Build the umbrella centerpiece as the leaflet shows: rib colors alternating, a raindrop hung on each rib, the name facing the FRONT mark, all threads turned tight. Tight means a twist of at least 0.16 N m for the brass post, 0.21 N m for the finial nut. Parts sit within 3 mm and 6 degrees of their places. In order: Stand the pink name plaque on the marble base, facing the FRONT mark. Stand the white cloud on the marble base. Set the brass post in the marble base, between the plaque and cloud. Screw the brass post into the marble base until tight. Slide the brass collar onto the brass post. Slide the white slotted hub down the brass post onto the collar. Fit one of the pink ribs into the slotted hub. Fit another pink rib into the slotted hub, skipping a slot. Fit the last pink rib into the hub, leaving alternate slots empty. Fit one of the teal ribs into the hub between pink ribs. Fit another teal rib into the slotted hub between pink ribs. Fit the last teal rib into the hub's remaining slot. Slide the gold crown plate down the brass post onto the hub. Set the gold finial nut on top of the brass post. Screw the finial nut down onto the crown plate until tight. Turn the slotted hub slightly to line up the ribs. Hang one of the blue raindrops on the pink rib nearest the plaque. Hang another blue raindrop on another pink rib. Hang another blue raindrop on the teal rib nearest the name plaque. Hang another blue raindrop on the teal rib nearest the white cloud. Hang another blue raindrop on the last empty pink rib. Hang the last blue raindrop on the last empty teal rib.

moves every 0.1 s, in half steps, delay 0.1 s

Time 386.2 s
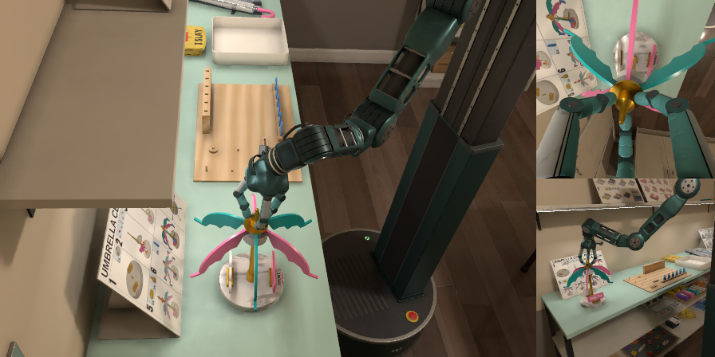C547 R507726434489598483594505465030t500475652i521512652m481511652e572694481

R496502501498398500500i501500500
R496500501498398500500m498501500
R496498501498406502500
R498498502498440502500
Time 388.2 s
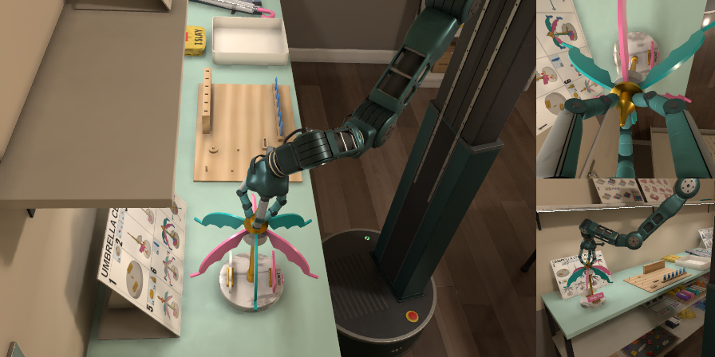C547 R507726434483598488576505436022t500480652i517510651m484509652e571692479

R503498496500594500500
R504496499500562500500
Rt500507497i494496497m508494496
Rt500508496i492495496m510493494
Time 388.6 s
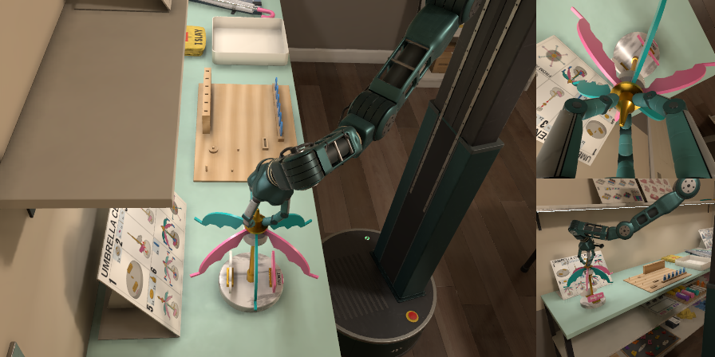C547 R507726434479598498532506406022t500480652i517510651m484509652e566678470

Rt500510496i491494496m511492494
Rt500508496i492495496m509493495
Rt500503499i497498499m503498499
R502498500500492500500t500499500i501500500m499500500
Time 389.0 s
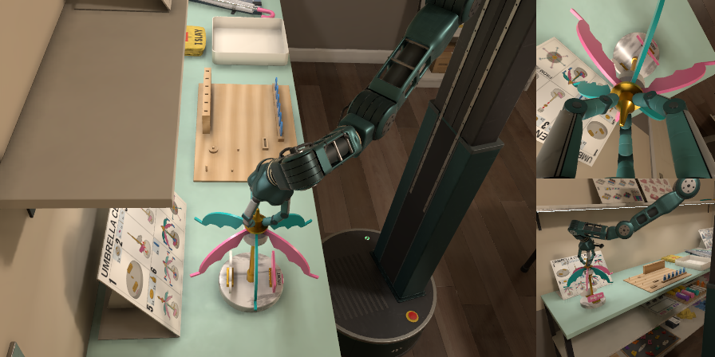C547 R507726434479598498532505406023t500480652i518510651m484509652e566677469

R502498500500460500500t500499500i501501500
R502498502498424500500t500498500i502501500m499501500
R499500504498404500500t500498500i503502500m498501500
R497500504500400500500t500499499i502501500
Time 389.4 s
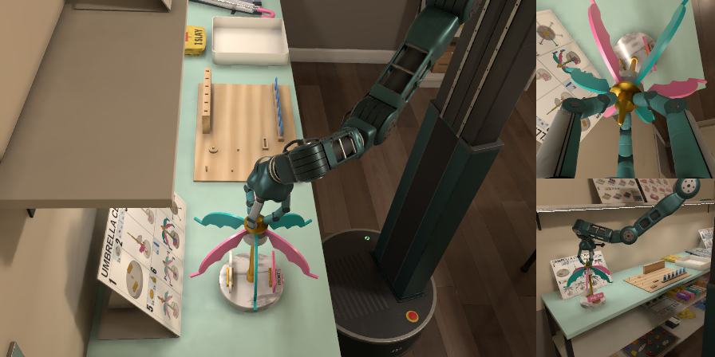C547 R507726434482598491563505422027t500477653i519511651m482511652e569684473

R497500504500398502500i500500499m499501499
R497500504500398502500i499499500
R495502503500400502500
R496500501500400500500m499501500
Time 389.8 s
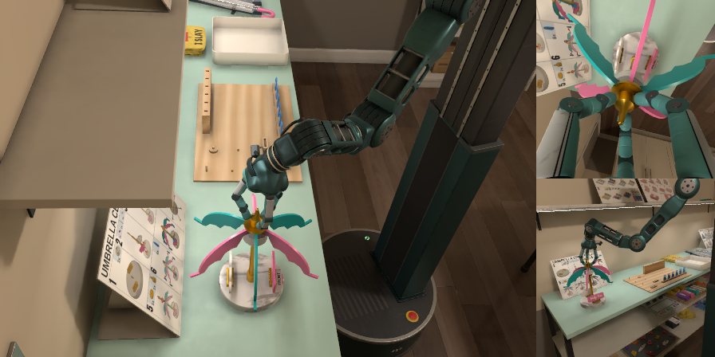C547 R507726434492598481598505483029t500476652i520511651m481511652e572696484

R498500502498400500500t500499501i501501501m498501501
R496498501498406500500
R496500501498438500500
hold
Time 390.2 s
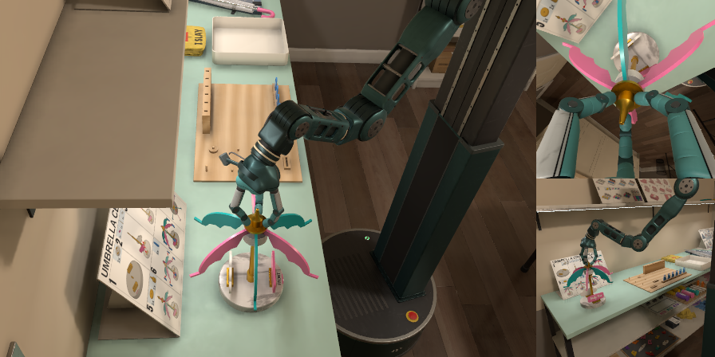C547 R507726434505598480588505547032t500475653i520512652m479512652e568697491

R502502500500496500500i501501500
R502500500
Rt500503500i498499500m502499500
Rt500506500i497498500m504498500
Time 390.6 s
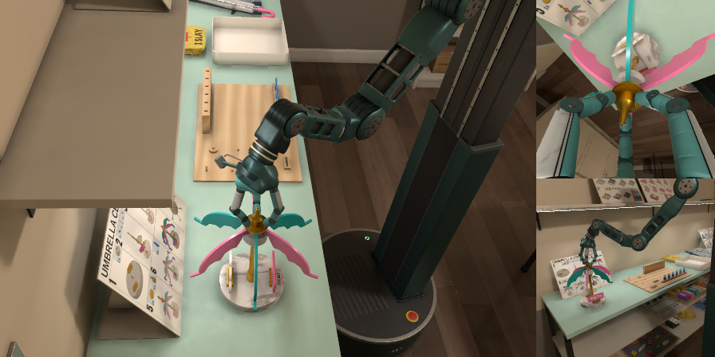C547 R507726434505598480586506551032t500475653i521512652m479512652e567697491

hold
Rt500506500i496498500m504498500
R500500500500508500500t500500499i501500500m504498500
R502502500500540500500t500503499i498499499m503499499
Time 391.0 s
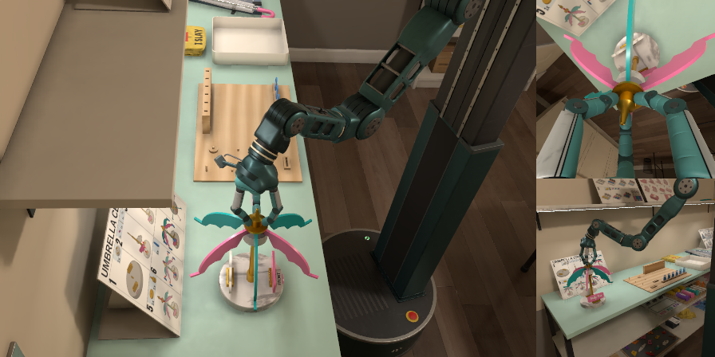C547 R506726434506598480586506551025t500480653i519511653m482510653e567697491

R506502501500574500500t500508497i492495496m508495496
R506500499500596500500t500512495i487492494m512493493
R504500499500600500500t500514494i485491493m514492492
R504500499500602500500i487492493
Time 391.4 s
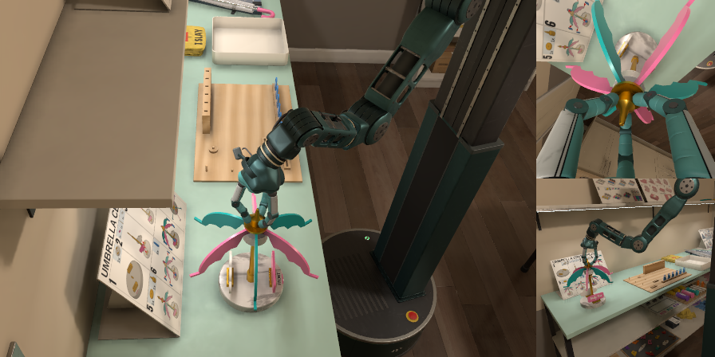C547 R507726434495598479600505501023t500480653i518510652m484509652e571698488

R504498499500602500500
R505498497502602498500
R505498497502602498500
R503498496500602500500
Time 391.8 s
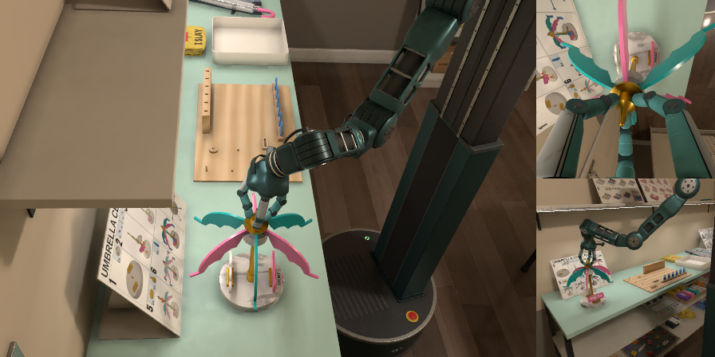C547 R507726434483598488577505436022t500481653i517510651m484509652e572692479

R503498496500594500500
R504498499500562500500
hold
hold
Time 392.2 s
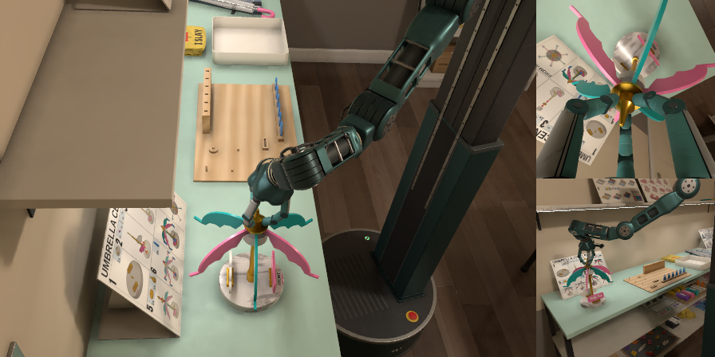C547 R507726434479598498532506406022t500481653i517510651m484509652e567678470

hold
Rt500507497i494496497m507496496
R502498498500492498500t500499500i499500500m501500500
R502498500500460498500i501500500m499500500
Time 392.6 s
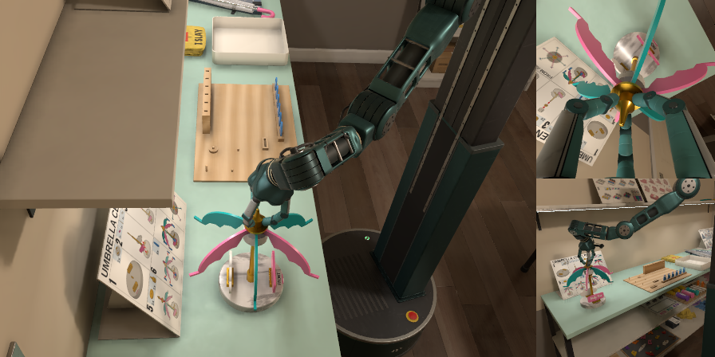C547 R507726434479598498532505406023t500480653i517510651m483510652e566677469

R502498502498424500500t500499500i501501500m499501500
R501500504498402502500t500499500i502501500m498501500
R499500504500398502500t500498500i503502500m498501500
R497500504500398502500t500498499m498501500
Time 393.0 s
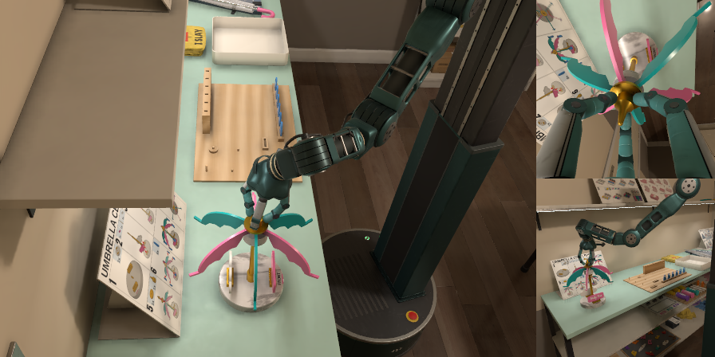C547 R507726434483598488576505435028t500477653i519511652m481511652e570688476

R495500503500400500500t500498499i501500500
R496500501500400500500
R496500501498400500500m499501500
R496500501498398500500i501500501
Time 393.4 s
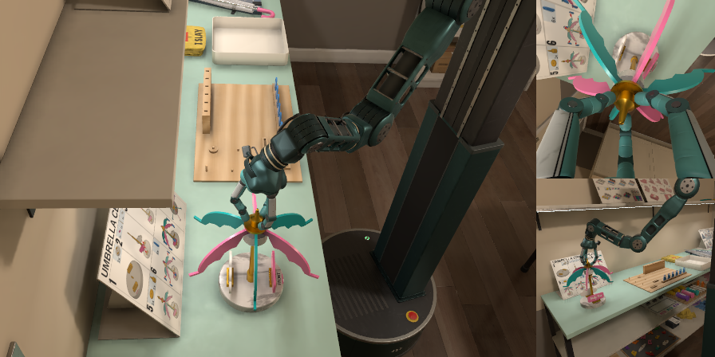C547 R507726434495598480600505500031t500475653i520512652m480512652e571697486

R496500501498406502500m499501500
R498500502498438502500
hold
R500500500i501500500
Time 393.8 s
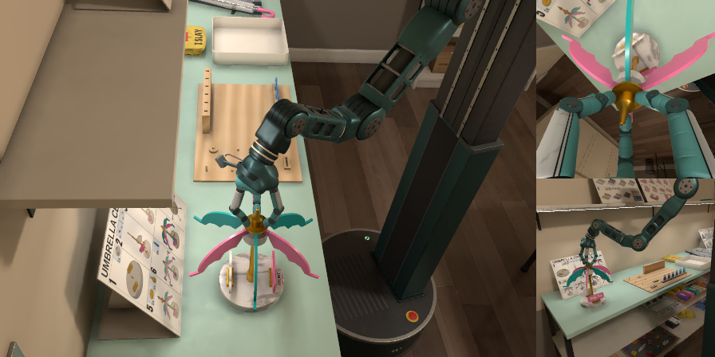C547 R507726434505598480586506551033t500475653i521512652m479512652e567697491

hold
Rt500503500i498499500m503499500
Rt500505500i496497500m504497500
Rt500505500
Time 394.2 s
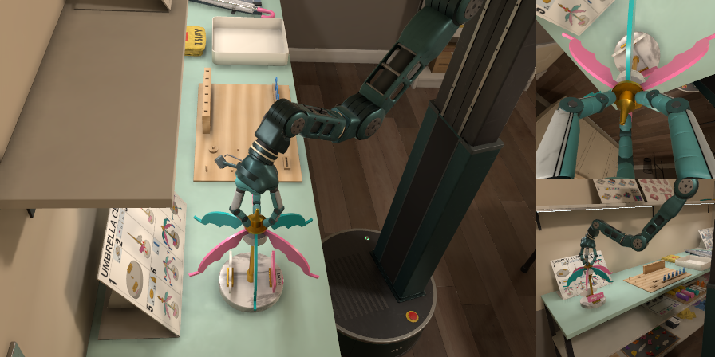C547 R507726434506598480586506551031t500476653i521512652m479512653e567697492

Rt500505500i496497500m505497500
R502500500500508500500t500501500i500500499m505497500
R502500500500540500500t500503498i496498498m503498498
R504502499502574498500t500507496i490494495m509495495
